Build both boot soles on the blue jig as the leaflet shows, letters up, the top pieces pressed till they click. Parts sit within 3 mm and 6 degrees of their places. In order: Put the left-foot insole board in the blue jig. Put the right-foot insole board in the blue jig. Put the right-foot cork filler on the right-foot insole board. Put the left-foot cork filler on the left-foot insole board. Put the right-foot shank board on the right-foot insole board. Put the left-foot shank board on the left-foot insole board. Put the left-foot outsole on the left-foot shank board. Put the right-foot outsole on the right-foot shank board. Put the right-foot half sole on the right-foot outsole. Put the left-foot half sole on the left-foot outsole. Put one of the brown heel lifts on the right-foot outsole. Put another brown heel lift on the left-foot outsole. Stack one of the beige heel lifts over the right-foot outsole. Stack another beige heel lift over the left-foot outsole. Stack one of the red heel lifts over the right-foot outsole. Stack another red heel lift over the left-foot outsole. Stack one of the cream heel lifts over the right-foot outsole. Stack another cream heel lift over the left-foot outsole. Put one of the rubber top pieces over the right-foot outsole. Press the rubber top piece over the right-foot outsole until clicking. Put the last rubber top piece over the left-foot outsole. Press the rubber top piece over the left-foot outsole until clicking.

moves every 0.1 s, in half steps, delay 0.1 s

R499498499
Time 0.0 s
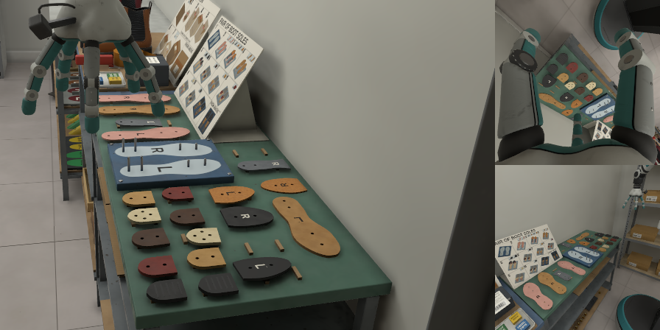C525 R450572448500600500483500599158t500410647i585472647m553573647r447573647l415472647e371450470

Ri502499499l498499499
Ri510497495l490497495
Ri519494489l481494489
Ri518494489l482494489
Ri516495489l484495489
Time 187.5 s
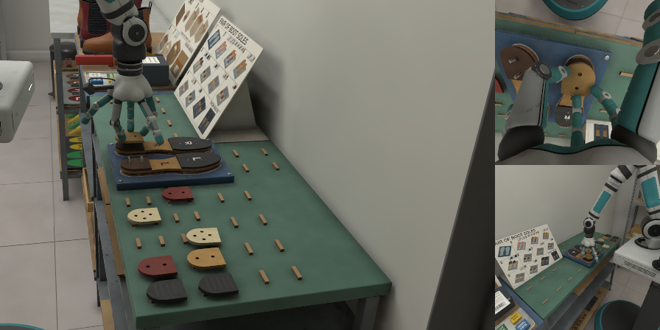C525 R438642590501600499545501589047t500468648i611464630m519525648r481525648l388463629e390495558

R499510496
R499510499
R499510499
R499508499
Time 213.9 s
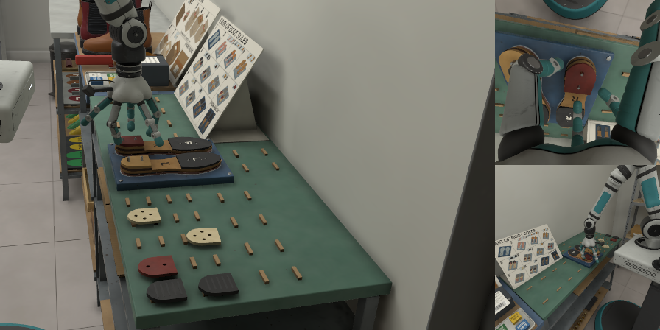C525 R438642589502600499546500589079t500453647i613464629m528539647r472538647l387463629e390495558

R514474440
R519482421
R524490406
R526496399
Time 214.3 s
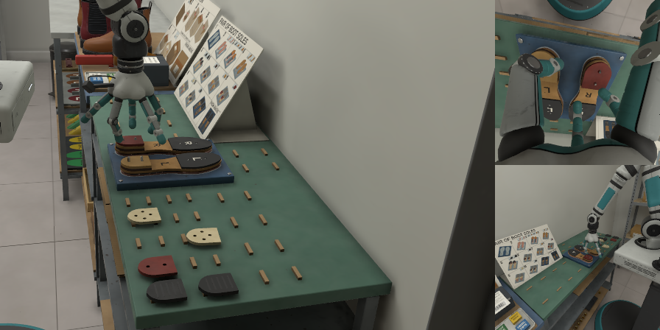C525 R441637578502600500546500589079t500453647i613464629m528539647r472538647l387463629e386492551

R526500396
R527500395
R527500395
R527500395499500501500
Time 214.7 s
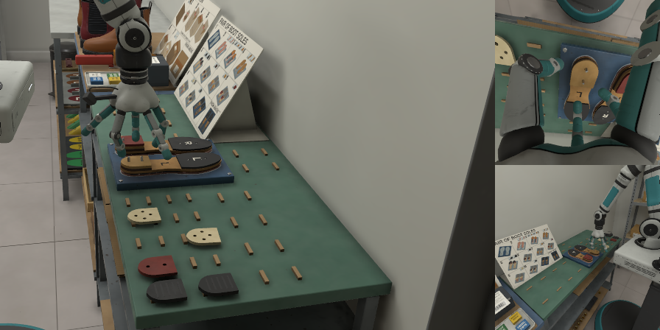C525 R447637556501600500546499589079t500453647i613464629m528538647r472538647l387463629e387492544

R527500395
R530498395
R527498395
R527500395
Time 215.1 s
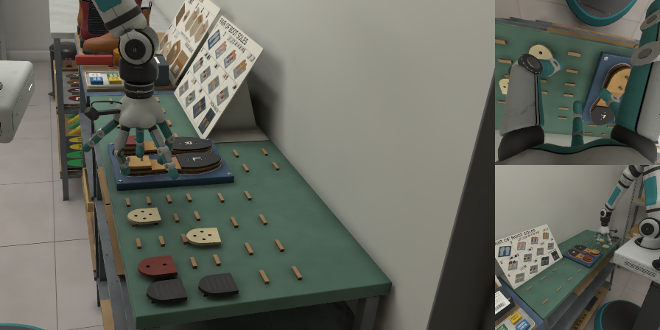C525 R452637534501600500546500589079t500453647i613464629m528538647r472538647l387463629e391493537

R527500395
R529500396
R529500396
R529500396
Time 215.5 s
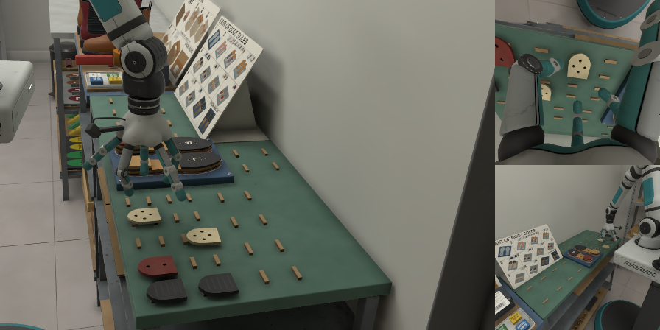C525 R458637512501600500546499589079t500453647i613464629m528538647r472538647l387463629e396495529

R527502395499500501500
R527504395
R526512402
R523520411
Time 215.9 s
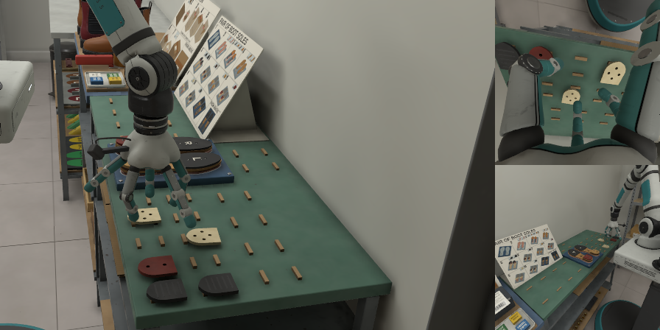C525 R464637490500600500546500589079t500453647i613464629m528538647r472538647l387463629e402500520

R518530428
R514536449
R507536470
R503528486
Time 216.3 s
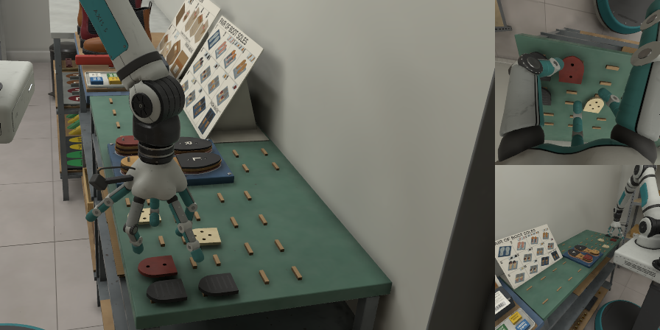C525 R469644474500600500546500589079t500453647i613464629m528538647r472538647l387463629e409507510

R499518496
hold
hold
hold
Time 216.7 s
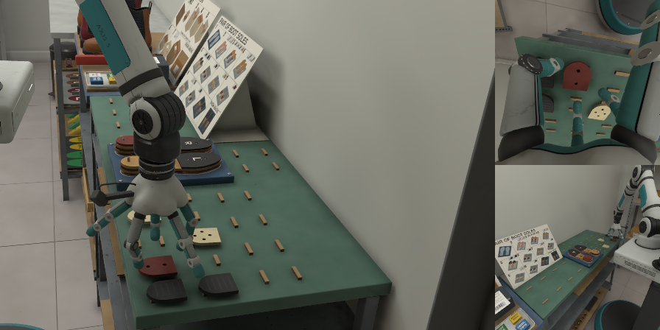C525 R469648472500600500546500589079t500453647i613464629m528538647r472538647l387463629e412510508

hold
R499498501
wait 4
R497498503
hold
hold
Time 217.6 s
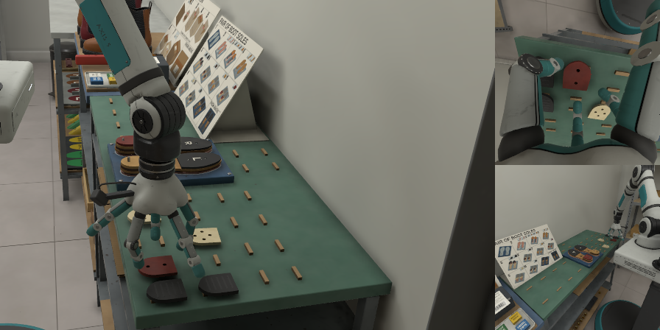C525 R469648472500600500546500589079t500453647i613464629m528538647r472538647l387463629e411510508

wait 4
R496506501
R496514501
R497522500
R499526499
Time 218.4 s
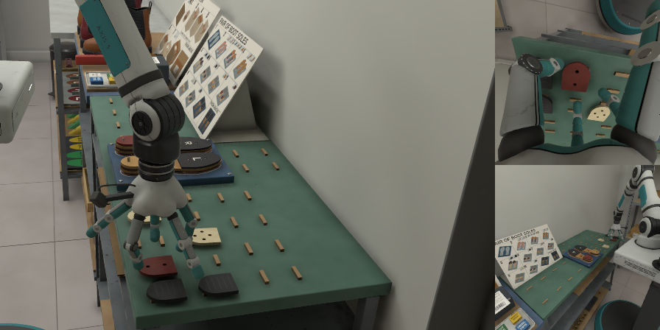C525 R469650472500600500546500589079t500453647i613464629m528538647r472538647l387463629e412510508

R497524500
R497520500
R499514501
R499508501
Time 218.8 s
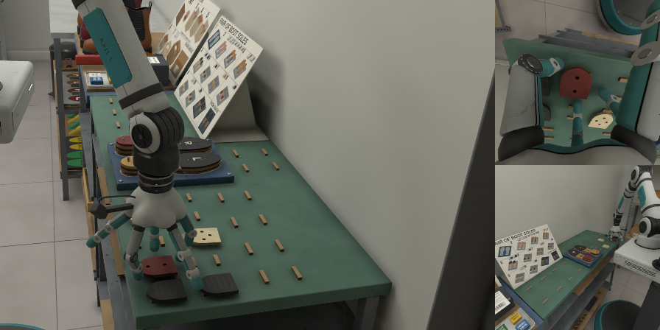C525 R469655472500600500546500589079t500453647i613464629m528538647r472538647l387463629e415513506

hold
R497500500
hold
hold
Rt500511500i499500500m494491500r504495500l500500499
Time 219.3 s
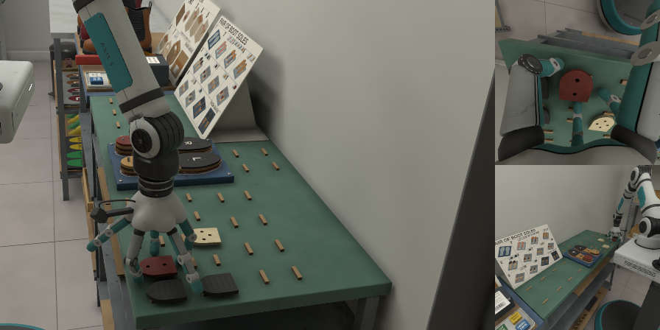C525 R469657472500600500546500589079t500453647i613464629m528538647r472538647l387463629e415514506

Rt500513500m490486500
Rl501500500
hold
Rt500504499m497495499r501497499
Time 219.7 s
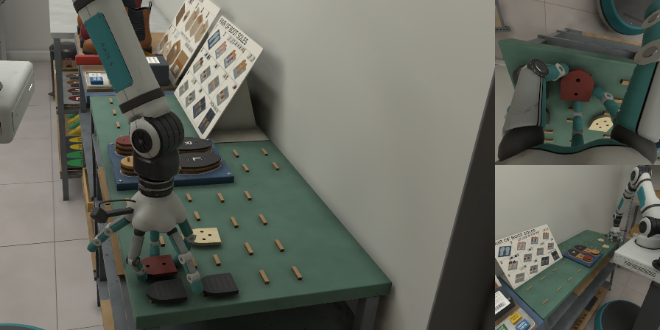C525 R469657472500600500546500589059t500464647i611464630m520528647r475535647l388464629e415514506

Rt500505498m496493498r502496498
Rt500507497m494491497r503495498
Rt500508496m493489496r504495497
Rt500509496m492488495
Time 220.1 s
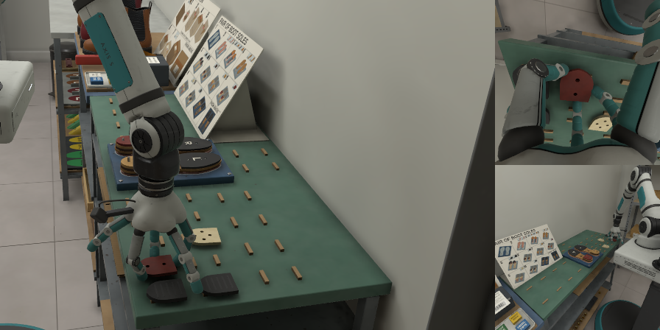C525 R469657472500600500546500589057t500464647i612464629m519526647r475533646l388463629e415514506

Rt500511495m491488494r505495498
hold
hold
R499486501
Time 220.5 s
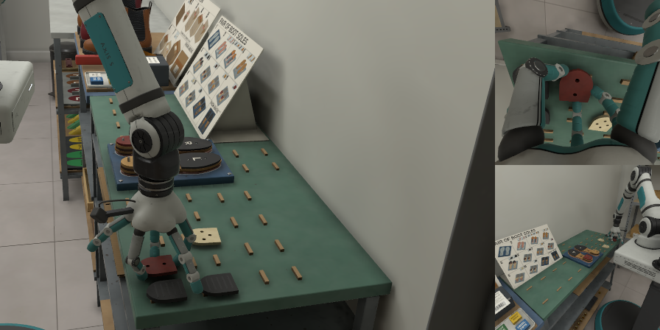C525 R469657472500600500546500589057t500464646i612464629m518526647r475533646l388463629e415514506

R497472503
R494456509
R493446518
R488442541
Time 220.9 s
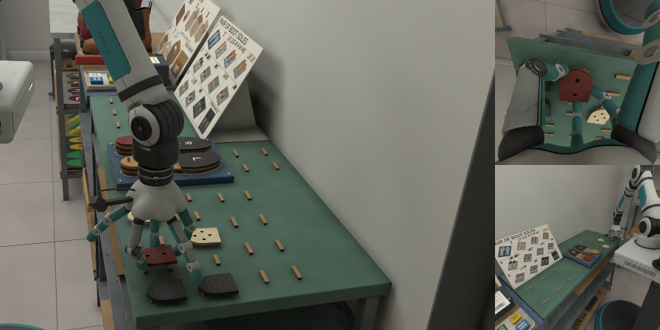C525 R469652473500600500546500589057t500464646i612464629m518526647r475533646l388463629e413511508

R481444562
R474458584
R471472595
R470484599
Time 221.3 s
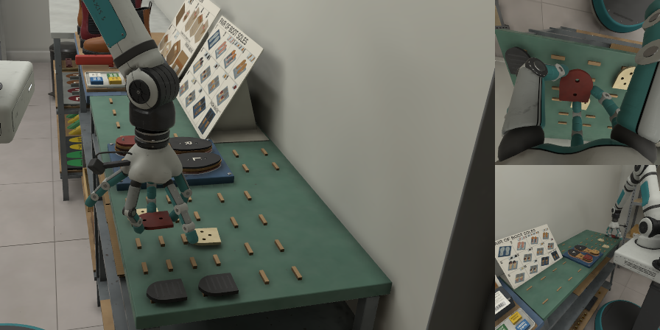C525 R465640488500600499546501589057t500464646i612464629m518526647r475533646l388463629e405502517

R471492601
R471498601503500500500
R471498601
R470498599
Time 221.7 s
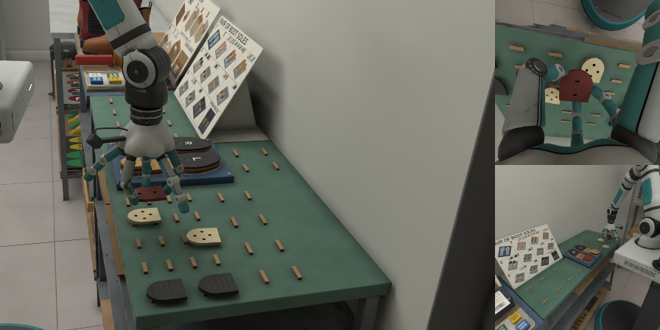C525 R459639510500600499546500589057t500464646i612464629m518526647r475533646l388463629e399497527

R470498599
R470500599
R471498601
R471498601
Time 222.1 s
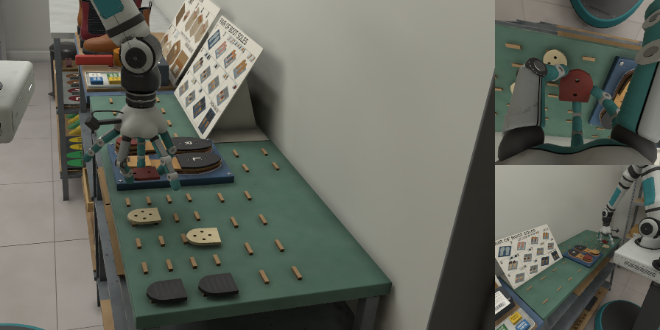C525 R453639531500600499546500589057t500464646i612464629m518526647r475533646l388463629e394494535

R473498599
R473500594
R475500585
R480502570
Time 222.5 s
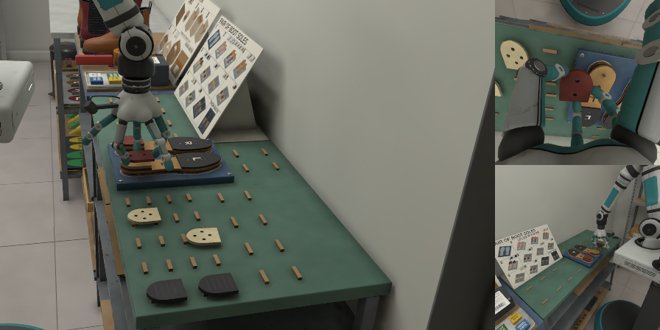C525 R447639552500600499546501589057t500464646i612464629m518526647r475533646l388463629e390493543

R484504554
R489510534
R493512518
R497508506
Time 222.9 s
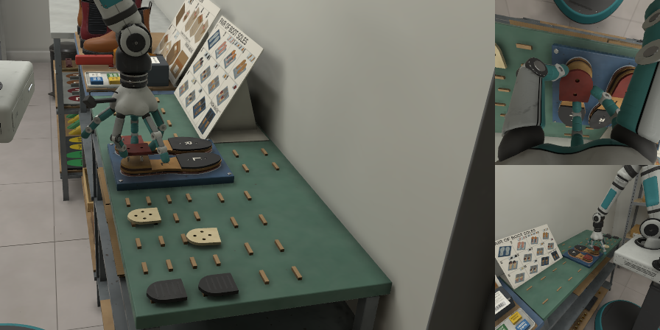C525 R444641563500600500546500589057t500464646i612464629m518526647r475533646l388463629e390493547

hold
hold
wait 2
R499498499500502500500
hold
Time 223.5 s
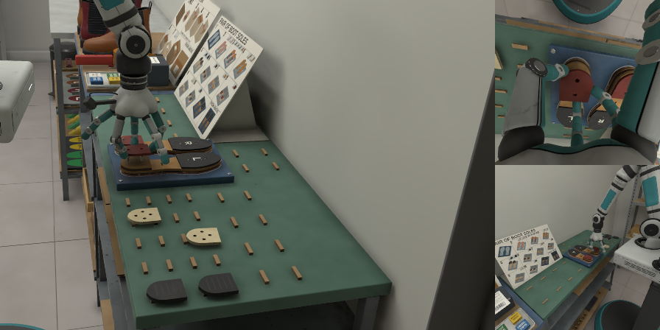C525 R444641564500600500546500589057t500464646i612464629m518526647r475533646l388463629e391493547

R500502497501500501500
R500506497503500503500
R500510497503502503500
R500508497504502501500
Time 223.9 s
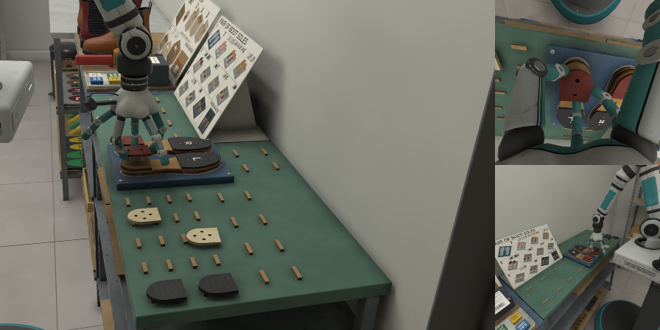C525 R444642564499600501547500588057t500464646i612464629m518526647r475533646l388463629e392494547

R500508497503502500500
R499506496
R499506499
R499506499
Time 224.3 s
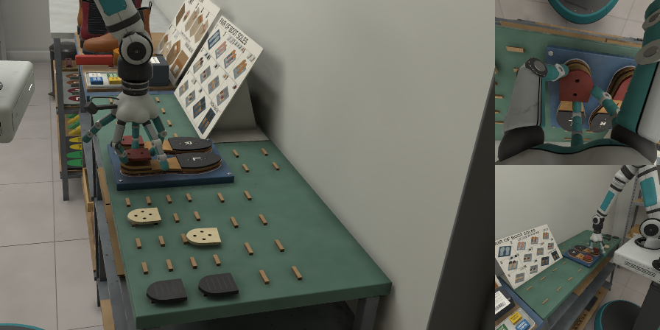C525 R445644563498600502548499588057t500464646i612464629m518526647r475533646l388463629e394495548

R499508499
R499510499
R499508499
R499506499
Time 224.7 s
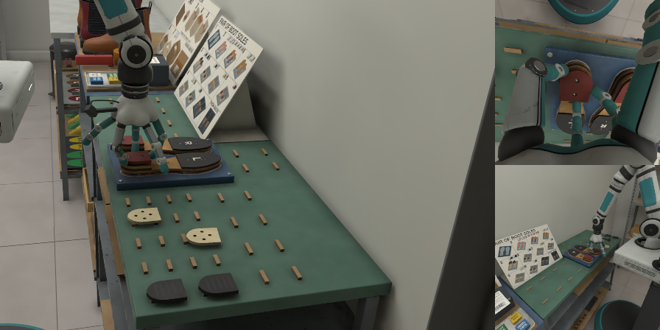C525 R445646564498600502548499588057t500464646i612464629m518526647r475533646l388463629e396495548

hold
hold
Rt500503501m500498499r503501501
Rt500504502r504501502
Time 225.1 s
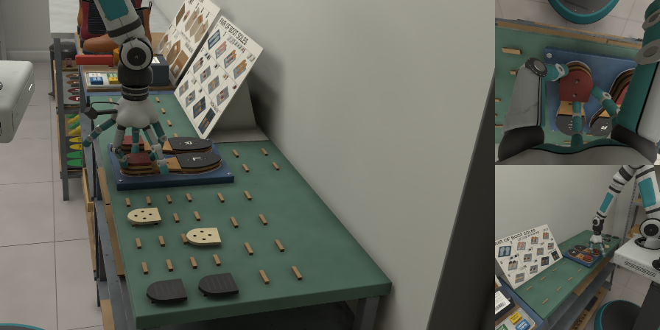C525 R445647564498600502548499588057t500464646i612464629m518526647r475533646l388463629e397496548

hold
Rt500502499m499499500r501499500
Rt500500498m499499500r498498498
Rm499500500r498499498
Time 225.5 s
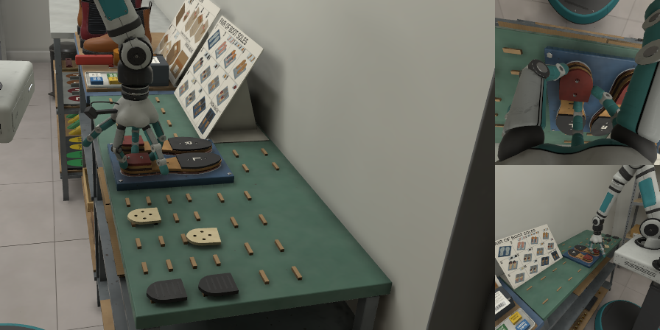C525 R445647563498600502548499588059t500463648i612464629m519527647r476535648l388463629e397496548

Rt500499499
Rt500499499m500501500r499501500
Rt500497499m502503500r498502500
Rt500493499m506508499r496506500
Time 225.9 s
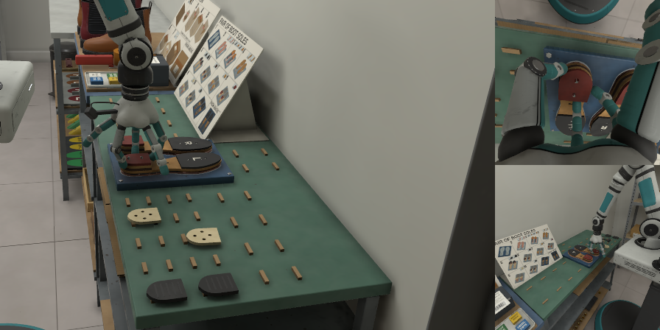C525 R445647564498600502548499588061t500461646i612464629m519527647r474534646l388463629e397496548

Rt500491500i501500500m508510499r496507500l499500500
Rt500494500m507509499
Rt500497501m505506500r499502500
Rr501500500
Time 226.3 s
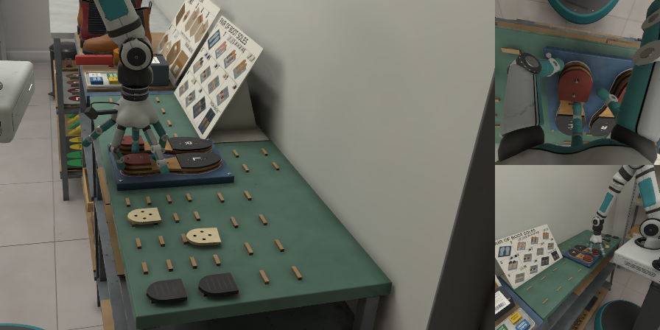C525 R445647564498600502548499588079t500453646i613464629m526536646r470540646l387463629e397496548

Rr501499500
Rr502498500
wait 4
R499496499
R499494499
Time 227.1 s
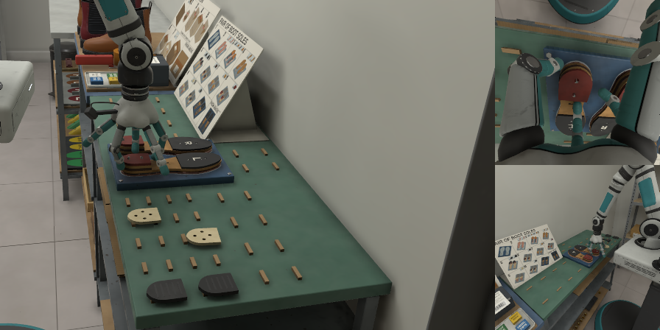C525 R445647564498600502548499588079t500452647i613464629m528538647r472539646l387463629e397496548

R499490496
R499482496
R499474493500502500500
R504470479500512500500
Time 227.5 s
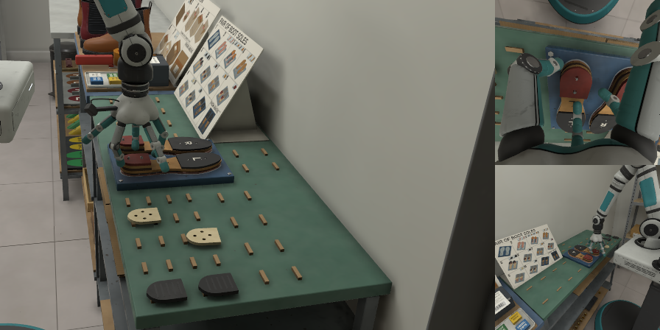C525 R445644563498600502548499588079t500452647i613464629m528538647r472539646l387463629e395495548

R508470460499526501500
R515478439499544501500
R518486425499560501500
R519492421497568500500
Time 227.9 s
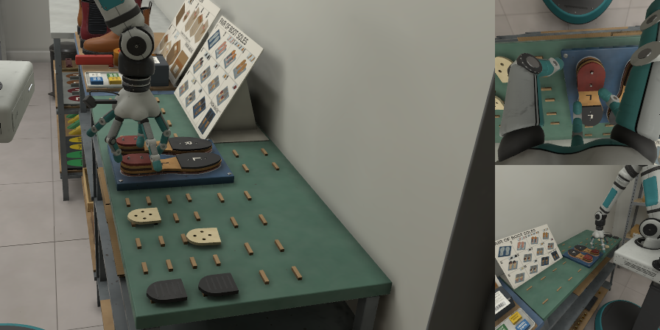C525 R447639554498600502568500573079t500452647i613464629m528538647r472539646l387463629e391493544

R518496425497570500500
R516500429497570500500
R516502429497572500500
R516504429497572500500
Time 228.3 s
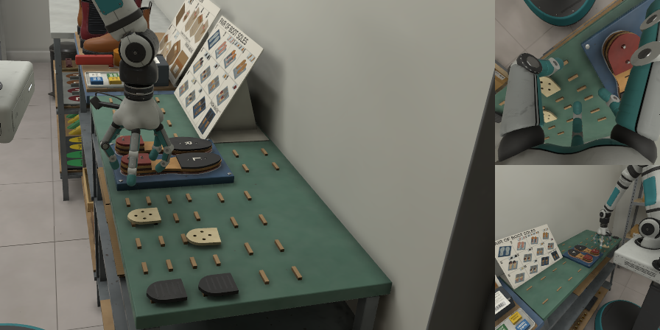C525 R451639538499600502596501529079t500452647i613464629m528538647r472539646l387463629e392493539

R516506429497570500500
R516512429499568499500
R518520431497564497500
R514528443497550500500
